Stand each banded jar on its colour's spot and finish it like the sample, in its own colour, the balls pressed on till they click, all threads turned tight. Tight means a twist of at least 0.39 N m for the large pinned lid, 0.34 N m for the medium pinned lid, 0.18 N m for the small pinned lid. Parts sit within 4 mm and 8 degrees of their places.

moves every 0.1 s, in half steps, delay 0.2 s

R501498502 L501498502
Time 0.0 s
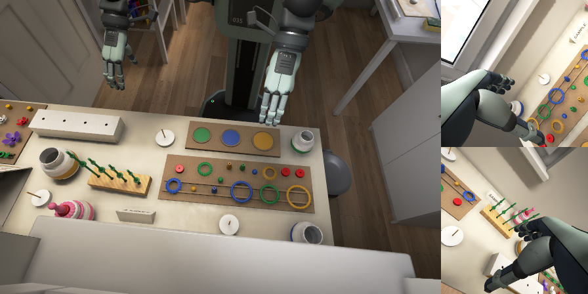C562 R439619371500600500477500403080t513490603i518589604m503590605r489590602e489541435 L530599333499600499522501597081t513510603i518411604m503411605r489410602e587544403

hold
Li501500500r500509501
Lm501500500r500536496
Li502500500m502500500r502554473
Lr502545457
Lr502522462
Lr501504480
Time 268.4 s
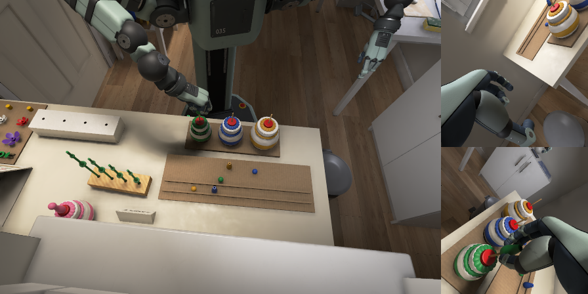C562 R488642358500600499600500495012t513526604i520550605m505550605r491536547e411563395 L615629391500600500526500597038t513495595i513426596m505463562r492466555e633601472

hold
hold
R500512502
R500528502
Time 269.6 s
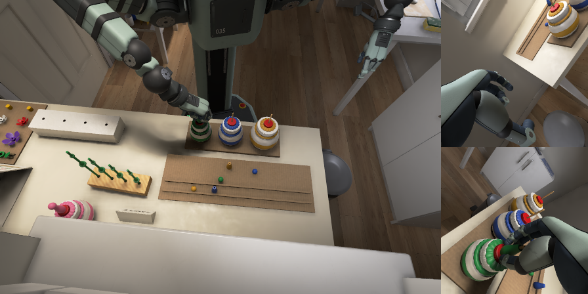C562 R488652358500600499600500495013t512525604i520550605m505551606r491536547e413567390 L615629391500600500526500597038t513495595i513426596m505463562r492466555e633601472

Rt500499500i500501500m500501500
Rt500497500i500503500m500503500
Rt500494500i500507500m500507500r500499502
Rt500495500r500499504
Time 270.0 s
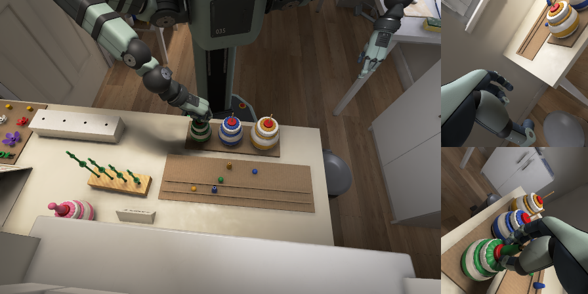C562 R488652358500600499600500495016t512524604i520552605m505553606r491536547e412567390 L615629391500600500526500597038t513495595i513426596m505463562r492466555e633601472

Rt501498500m500504500r500499505
Rt501501500r500499505
Rr500499504
Rt500501500r500499503
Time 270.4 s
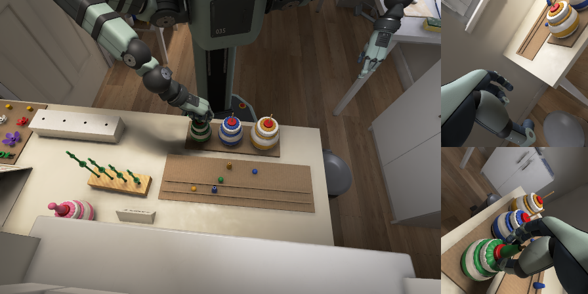C562 R488652358500600499600500495027t512519604i520558605m505559606r491535551e412567390 L615629391500600500526500597038t513495595i513426596m505463562r492466555e633601472

Rr500499502
hold
R500494502r500500501
R500468502
R500442498t500498500i500502500m500501499
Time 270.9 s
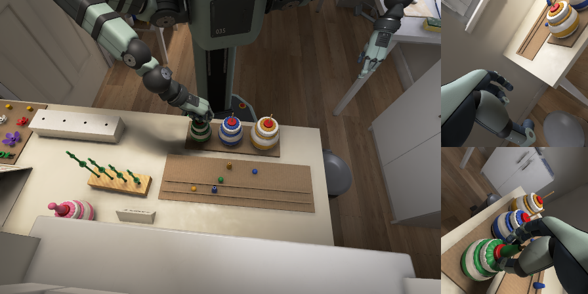C562 R488652358500600499600500495026t513520604i520558605m505559606r491533555e412567390 L615629391500600500526500597038t513495595i513426596m505463562r492466555e633601472

R517444477t500497500i500503500m500503499
R538464451500498500500t500497500i500503500
R552498434500496500500
R560526425500494500500
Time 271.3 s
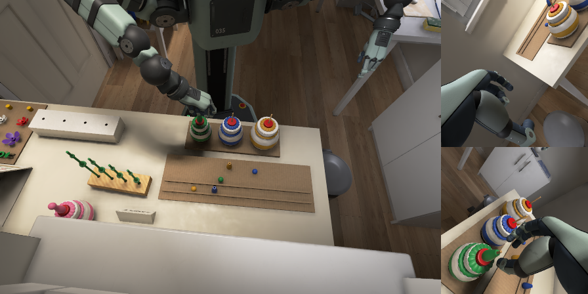C562 R491642355500600499600500496029t513518604i520560605m505561605r491534555e414563392 L614628391500600499526501597038t513495595i513426596m505463562r492466555e633601472

R558542425498494500500
R554550430498496500500
R549558437498496500500
R543562444498496498500
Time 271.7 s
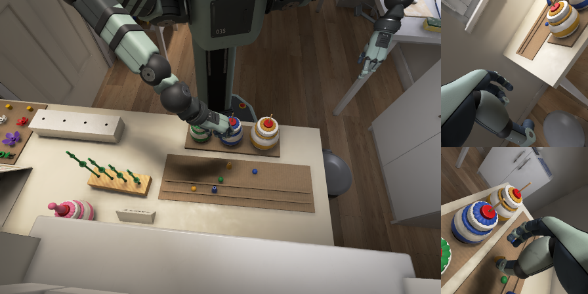C562 R504648338500600499600500500032t513517604i520562605m505562605r491534555e430564379 L615629390500600500526500597038t513495595i513426596m505463562r492466555e633601472

R529560461
R515552479498498500500
R504528493
R498508500
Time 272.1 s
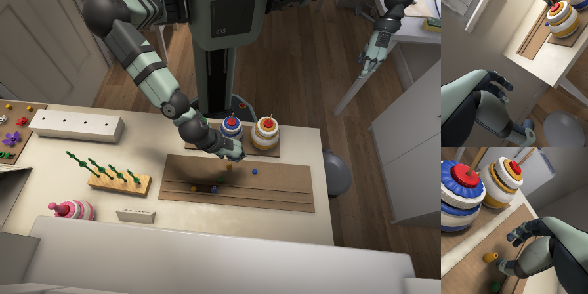C562 R513661328500600499600500502032t513517604i520562605m505562605r491534555e443575367 L615629390500600500526500597038t513495595i513426596m505463562r492466555e633601472

hold
hold
hold
hold
hold
